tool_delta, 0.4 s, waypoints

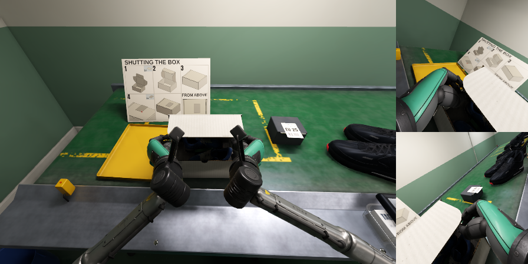R 121 364 368, -30 46 83, 94 0 34, 0, tips 16 40 124, 21 56 126, 5 53 124, -13 55 120, -28 51 109. L -81 369 373, 34 46 82, 92 1 -39, 0, tips 16 -41 124, 23 -59 127, 3 -54 124, -12 -55 121, -28 -51 109. Base. Head 2 35. Camera 514, 0 66 75, 100 0 0

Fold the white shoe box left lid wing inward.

R502502499501499500500t500499500i500501500m500501500r500501500l500501500 L502500499498499501499t500501500i500499500m500499500r500499499l500499500 B500500500 E499497
